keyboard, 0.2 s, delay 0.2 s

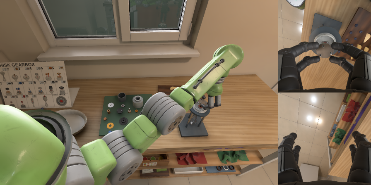R 581 523 108, 0 100 0, -38 0 93, 126, tips 18 -74 147, 18 74 147, -18 74 147, -18 -74 147. L 306 498 412, 0 100 0, -32 0 95, 24, tips 19 21 131, 18 -19 131, -18 -18 131, -18 19 130. Base. Head 28 46. Camera 708, 0 72 70, 100 0 0

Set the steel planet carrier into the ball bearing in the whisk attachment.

L> f4 x15
